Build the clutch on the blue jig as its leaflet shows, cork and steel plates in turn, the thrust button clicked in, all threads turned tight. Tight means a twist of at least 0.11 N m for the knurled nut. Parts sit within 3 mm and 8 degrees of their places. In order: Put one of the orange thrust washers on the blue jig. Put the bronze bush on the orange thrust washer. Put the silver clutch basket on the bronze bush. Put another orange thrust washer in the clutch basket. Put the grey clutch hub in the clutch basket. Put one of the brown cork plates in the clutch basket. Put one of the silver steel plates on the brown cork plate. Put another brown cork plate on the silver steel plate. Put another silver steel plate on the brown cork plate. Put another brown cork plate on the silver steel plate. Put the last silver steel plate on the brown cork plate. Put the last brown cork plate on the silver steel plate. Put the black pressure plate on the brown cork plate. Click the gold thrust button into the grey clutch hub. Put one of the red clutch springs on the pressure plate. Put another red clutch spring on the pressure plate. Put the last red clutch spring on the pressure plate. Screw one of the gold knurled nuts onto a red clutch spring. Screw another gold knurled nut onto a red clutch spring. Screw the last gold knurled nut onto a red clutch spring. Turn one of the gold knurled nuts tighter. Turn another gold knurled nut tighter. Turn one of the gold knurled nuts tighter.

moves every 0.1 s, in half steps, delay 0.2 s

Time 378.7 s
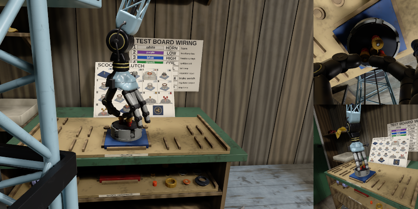C515 R470572459501600500587500450012t500480658i530595676m500515660r470595676e508394441

R500500500500594500500e555534467
R500502500500594500500
R500502500502594499500
R500502500502594499500
R500502500500592500500e544536469
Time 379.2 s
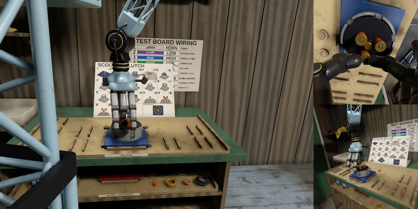C515 R469572459500600499519499402012t500480658i530595676m500515660r470595676e522403433

R500502500501592502500
R500502500501588502500
R500502500500582500500
R500502500500566500500e523532480
R500502500500544500500
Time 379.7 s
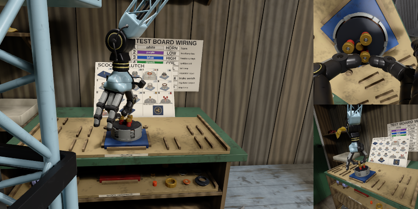C515 R469572459500600500442499419012t500480658i530595676m500515660r470595676e532411426

R500502500500522500500t500505498i500499500m500492496
R500502500500508500500
hold
hold
Rt500503499m500495498
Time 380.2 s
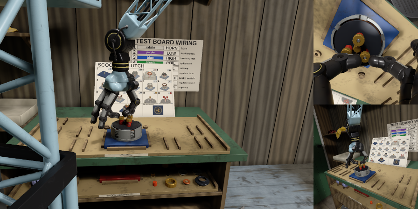C515 R469572459500600500421500438012t500480658i530594676m500515660r470595676e536415422

Rt500501500m500499500
Rt500499500m500501500
hold
Rt500498500m500502500
Rt500497500m500502500
Rt500495500m500504500
Rt500494501m500503500
hold
Rt500495502
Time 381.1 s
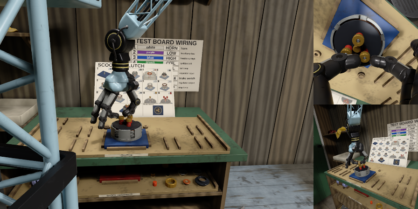C515 R469572459500600500421500438016t500479657i530594676m500518660r470595676e536416422

Rt500495502
R503500501
R503498501500494500500
R502496499500476500500
R500494500498454501500t500496502
R500492500498434501500t500498502
R500492500499420503500t500502500i500511494m500501500r500511494e476466516
